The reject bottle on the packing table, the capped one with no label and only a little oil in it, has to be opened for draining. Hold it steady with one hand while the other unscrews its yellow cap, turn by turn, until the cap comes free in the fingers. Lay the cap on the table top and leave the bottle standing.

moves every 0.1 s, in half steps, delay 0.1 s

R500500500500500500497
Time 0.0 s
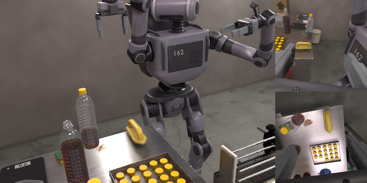C524 R472556524500600500591500541094e501529583 L599571570405522478478502598094e665620617

R496504499498492502500
R488510498494478501494e509500504
R478518496489458504500e520502504
R469526492484440507491e526504505
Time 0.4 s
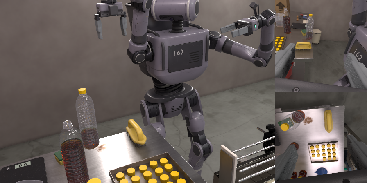C524 R470557523500600496586502551094e502529584 L599571570405522478478502598094e665620617

R463532489482430511500e528504503
R461532489481426515500e529506499
R463532491483426517497e530508493
R465534491484428519494e527510489
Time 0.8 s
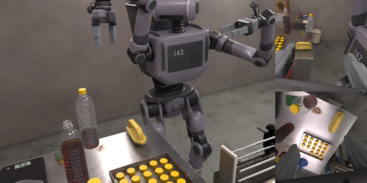C524 R462564521497598482547518586082e508530585 L599571570405522478478502598094e665620617

R465532489485428524500e520508493
R464532487485428526497e511504498
R466534487485428528500e509506494
R466534487486430532497e505502497
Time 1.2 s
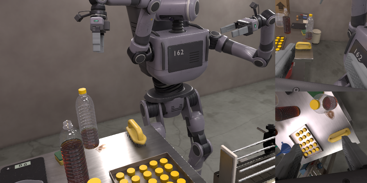C524 R454572518494594467492532594076e511532583 L599571570405522478478502598094e665620617

R468534486487432534500e503502496
R468534488487434536497e496500497
R468536486487434538500e497502493
R470536484488434541497e496504489
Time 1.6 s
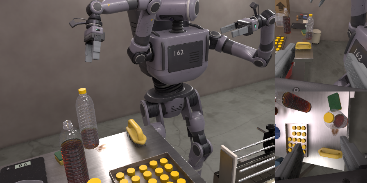C524 R447580515491588453438532572070e512532582 L599571570405522478478502598094e665620617

R470536484490436545500e492502486
R470536484489438547497e490502488
R476530487492450541500e490502486
R483522491494464531500e495506485
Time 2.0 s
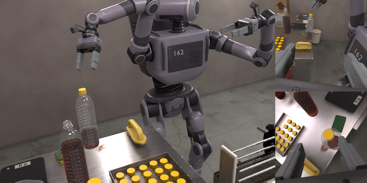C524 R440588512488579440406511532064e510533579 L599571570405522478478502598094e665620617

R493512495497478518500e498504489
R498506498
hold
R500500500
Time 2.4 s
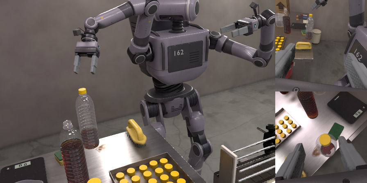C524 R439590510488577437402500519064e509533577 L599571570405522478478502598094e665620617

R500500500500500500495
R495520493
R488550479500500500490
R484570468
R487574463500500500486
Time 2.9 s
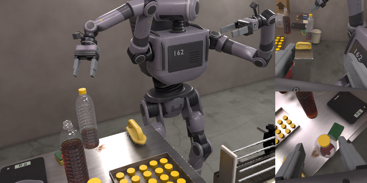C524 R438595508488577437402500519064e506534575 L599571571405522478478502598094e665620617

R491558470
R495532483
R499512494
R500502498
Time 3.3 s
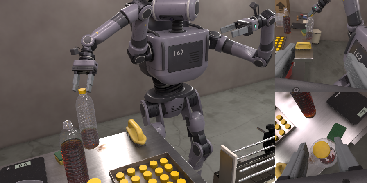C524 R435607502488577437402501519050e501537568 L599571570405522478478502598094e665620617

hold
R500500500500500500460
R500500500500500500460
R500500500500500500460
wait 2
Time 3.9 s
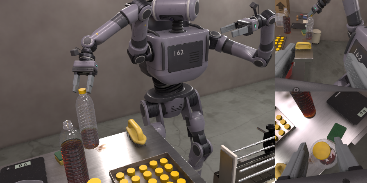C524 R435608502488577437402500519050e500537568 L599571570405522478478502598094e665620617

R500500500500500500468
hold
hold
hold
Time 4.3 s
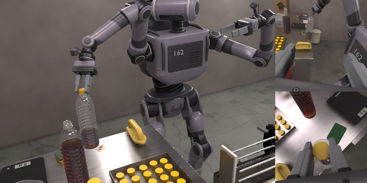C524 R435608502488577437402501519030e500537567 L599571570405522478478502598094e665620617

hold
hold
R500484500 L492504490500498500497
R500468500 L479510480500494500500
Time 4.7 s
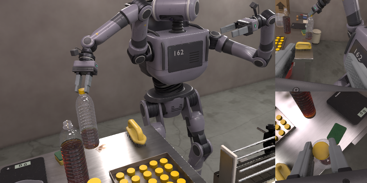C524 R435608502488577437402501519030e500537568 L599571570405522478478502598094e665620617

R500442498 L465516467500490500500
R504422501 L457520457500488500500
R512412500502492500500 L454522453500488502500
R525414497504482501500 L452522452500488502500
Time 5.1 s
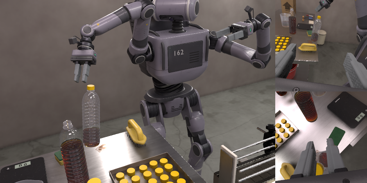C524 R436594502488577437402500519008e504536570 L591574562407522471471502596091e663621614

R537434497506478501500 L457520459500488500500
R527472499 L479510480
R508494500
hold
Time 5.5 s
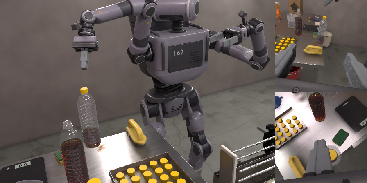C524 R442583502495579439400499508000e506535573 L584578556409521466465501594091e660622611

R500500500500500500540 L500500500
R499506506500502500540
R495516515498506500540
R491532527498510500540
